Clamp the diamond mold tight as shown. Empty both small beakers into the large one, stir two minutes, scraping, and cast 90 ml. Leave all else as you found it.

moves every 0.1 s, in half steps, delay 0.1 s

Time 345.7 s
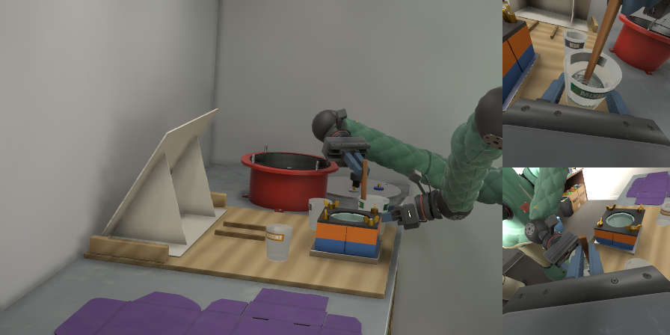C511 R578596755534537414407500463011e670616845 L581623750411532531533500594067e623539625

R571492511
R568492465
R550492434
R513494418
R479494421
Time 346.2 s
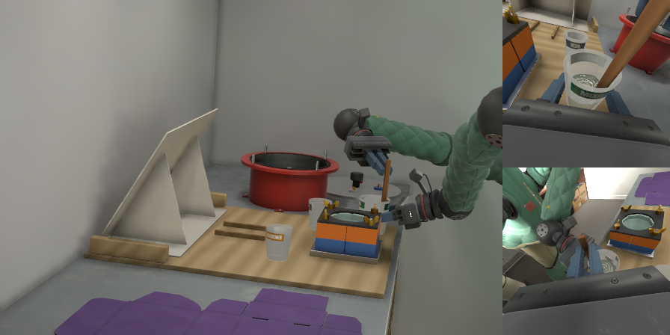C511 R592595750534538414407499463011e684600852 L581623749411532531533500594067e623539624

R444492457
R428490502
R441490546e457528475
R465490572e490500496
R505488581e531472520
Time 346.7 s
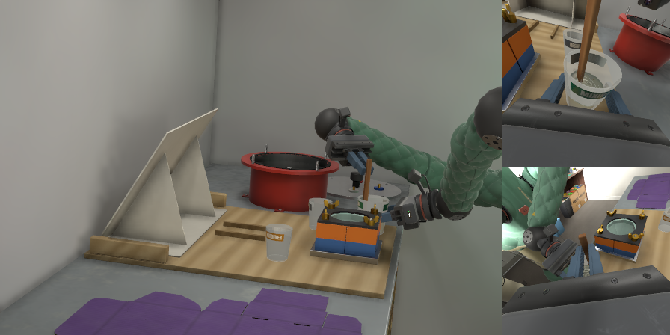C511 R578594749535537414407501463011e667618843 L581623750411532531533500594067e623539625

R542492566
R568490528
R576492485
R559490443
R533492418
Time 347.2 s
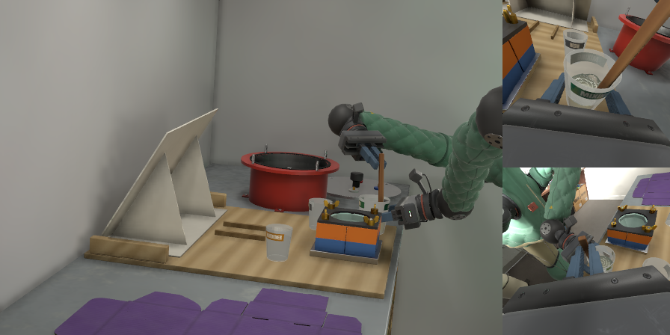C511 R590592757534537414407499463011e682602851 L581623750411532531533501594067e623538625

R491494418
R454494435
R428492479
R425490525
R454490564e480508489
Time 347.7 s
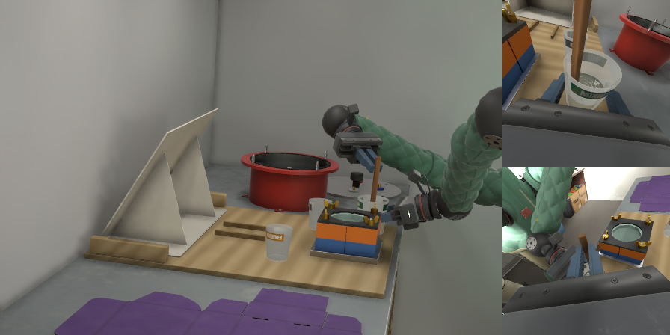C511 R581591744535537414407500463011e668617844 L581623750411532531533500594067e623539625

R488492581
R530492575
R563494547
R578494504
R575494464
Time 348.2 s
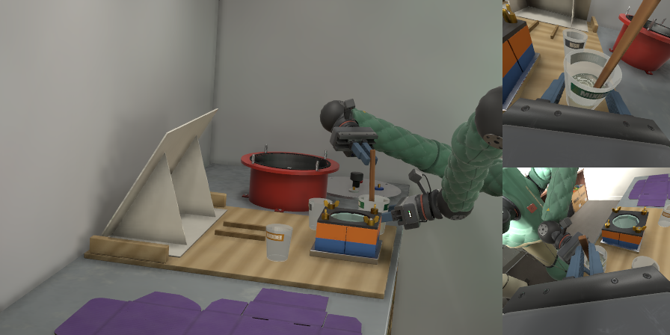C511 R585590760534537414407500463011e676609848 L581623750411532531533501594067e623538625

R545496426
R510496409
R465498424
R435496458e396596443
R424494509e423558455
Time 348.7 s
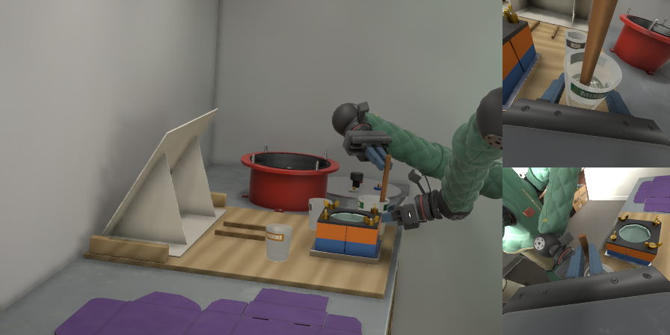C511 R587590743535537414407500463011e674612847 L581623749411532531533500594067e623539625

R437494550
R471496578
R511498581
R550498560
R577498525
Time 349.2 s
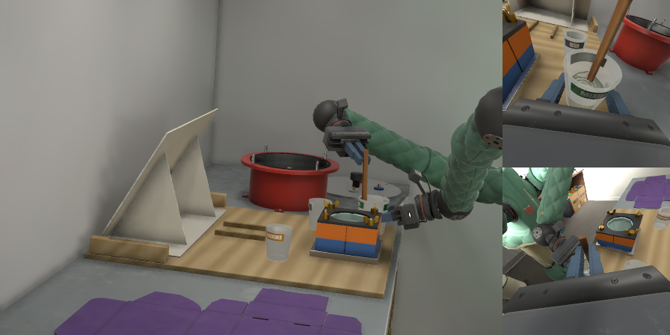C511 R579590758534537414407500463011e669615845 L581623750411532531533500594067e623539625

R576498477
R562498440
R525502415
R488502412e426592464
R449504444e402602449
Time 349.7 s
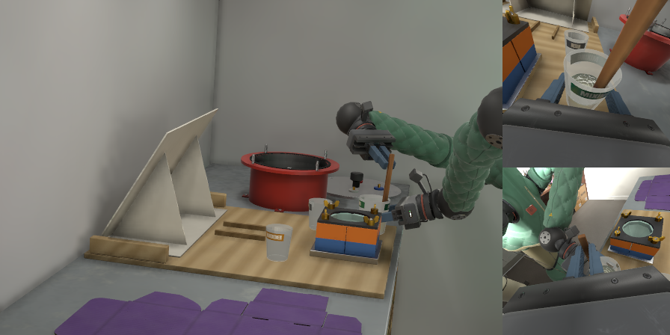C511 R592590747534538414407500463011e681603851 L581623749411532531533500594067e623539624

R426498489
R431498536
R454498567
R495500582
R532502573
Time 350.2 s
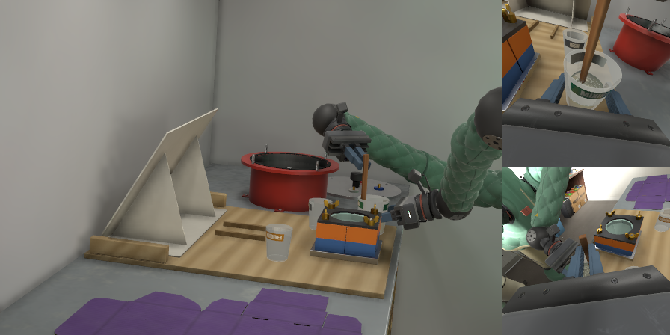C511 R577591752535536414407501463011e666618843 L581623750411532531533500594067e623539625

R564502540
R578500498
R566500450
R539502423
R502506415e445574474
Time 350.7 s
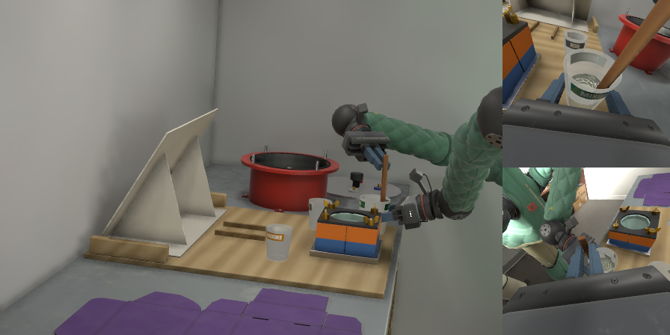C511 R591592753534538414407499463011e684601852 L581623749411532531533500594067e624539624

R465504430e415602456
R437502469e408590449
R429500515
R447498557
R475500577
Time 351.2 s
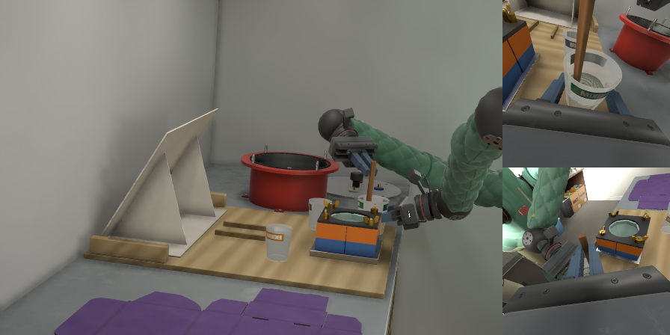C511 R579594746535537414407500463011e668618844 L581623750411532531533500594067e623539625

R518500573
R551502556
R569500515
R572500475
R550502437
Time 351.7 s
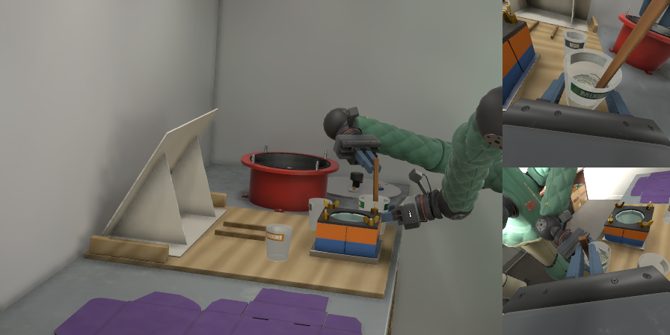C511 R587595758534537414407500463011e680606850 L581623750411532531533501594067e624538625

R519502421
R480502427
R447500451e409602450
R432498495
R435498535
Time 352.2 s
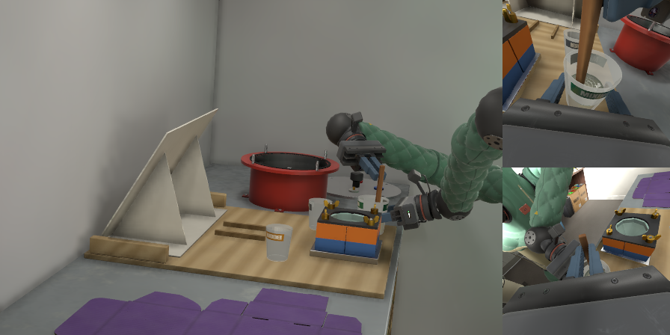C511 R584596743535537414407500463011e673615846 L581623750411532531533500594067e623539625

R465498567
R501498574
R537498551
R558498521
R545498502
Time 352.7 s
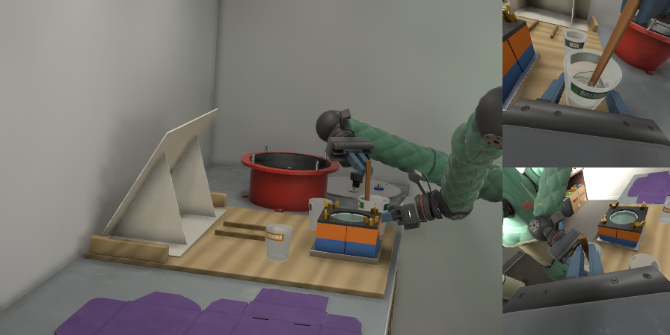C511 R582596757534537413407500463011e674614847 L581623750411533531533501594067e623538625

hold
hold
hold
hold
hold
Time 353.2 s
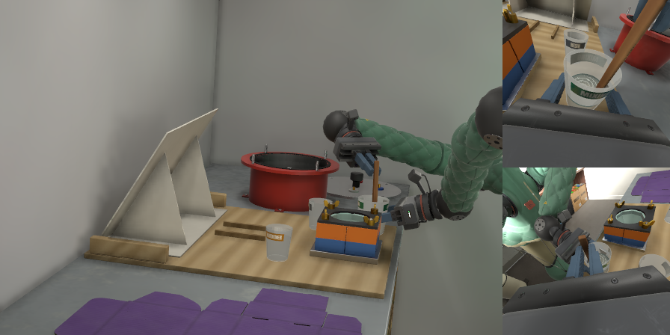C511 R585596757535537414407500463011e680608850 L581623749411532531533501594067e623539625

hold
R529498476501500501500
R550498451
R533500432
R491500424
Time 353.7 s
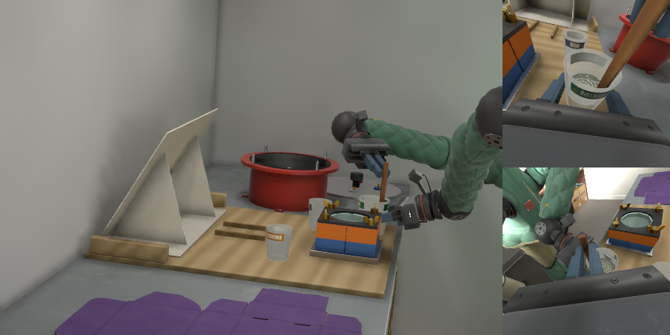C511 R591596751534537414407499463011e683603852 L581623750411532531533501594067e623538625

R446500450e405612449
R418498498
R435496549
R474496578
R522498575
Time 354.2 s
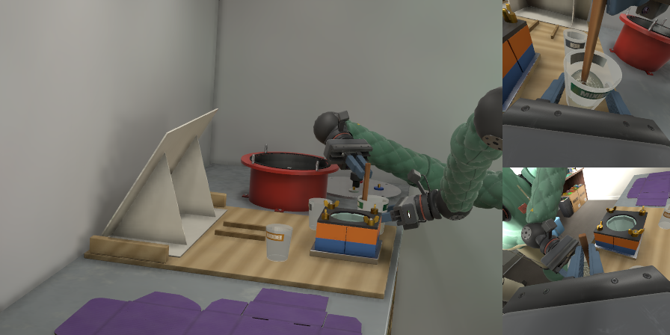C511 R578597750535537414407501463011e668620843 L581623750411532531533500594067e623539625

R561498549
R575496501
R569496453
R536496426
R492498425e442584471
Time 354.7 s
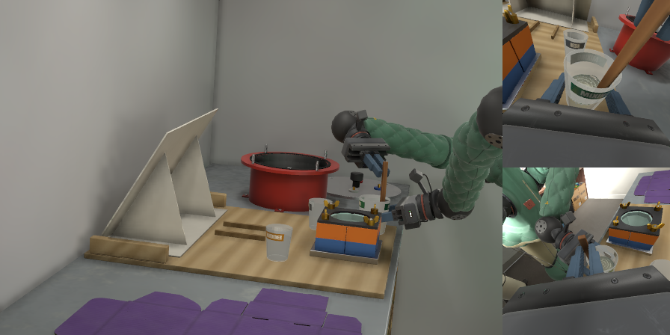C511 R591596752534538414407499463011e684602852 L581623749411532531533501594067e623539624

R461500437
R433498479
R425496525
R455496568
R498496582
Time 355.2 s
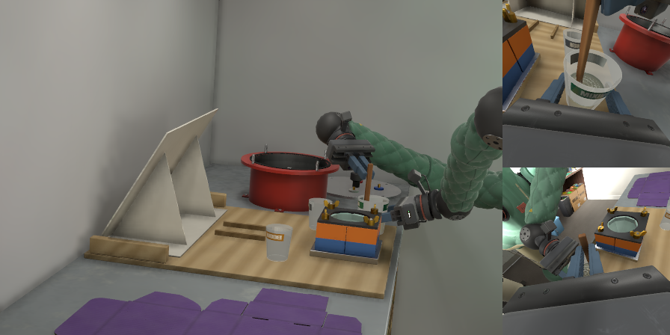C511 R578597748535537414407500463011e668620843 L581623750411532531533500594068e623539625

R544496563
R574496528
R572496478
R555496436
R515498422e460554481
